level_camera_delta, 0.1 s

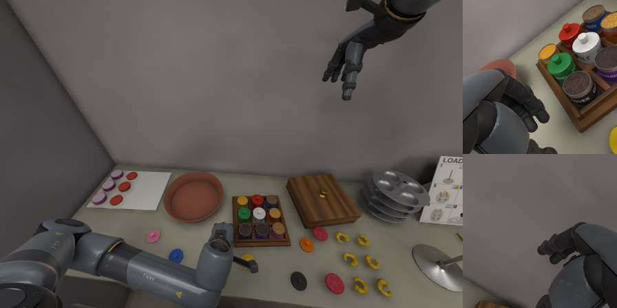R 259 146 412, 0 100 0, 14 0 99, 96, tips 17 -13 122, 29 106 123, 6 107 125, -18 107 121. L -15 617 217, 1 100 1, -2 1 -100, 29, tips 16 -24 123, 26 -70 125, 6 -69 124, -13 -40 66. Base. Camera 724, 0 67 74, 100 0 0

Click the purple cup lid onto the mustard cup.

R500500500 L472514457499492501501t500500500i500499500m500500500r500500500 B500500500
